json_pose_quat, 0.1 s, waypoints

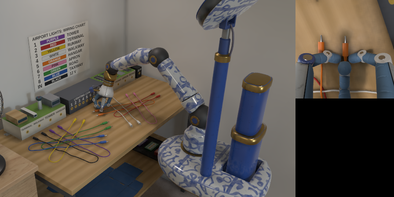R 634 40 0, 7 31 -95, 59 -78 -21, 21, tips 0 -17 133, 15 8 132, 18 -10 96. Base. Camera -497 1293 960, 49 -74 -46, -82 -57 4
{"arm": {"position": [0.634, 0.040, 0.000], "rotation": [0.139, -0.940, -0.301, -0.083], "gripper": 0.021, "thumb": [0.000, -0.017, 0.133], "index": [0.015, 0.008, 0.132], "middle": [0.018, -0.010, 0.096]}, "base": [0.000, 0.000, 0.000]}

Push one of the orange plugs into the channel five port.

{"arm": {"gripper": 0.019, "thumb": [0.000, -0.015, 0.135], "index": [0.013, 0.007, 0.132]}}
